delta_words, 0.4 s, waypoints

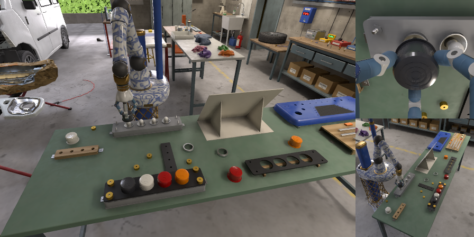R -272 575 879, -1 100 -1, 95 0 -31, 51, tips 0 -32 146, 30 17 146, -29 17 146. Base. Camera 700, 1 57 82, 100 -1 0

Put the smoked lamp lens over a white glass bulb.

R left 2 down 20 tipaway 1 close 14t500510497i486492495m514492495 B500500500
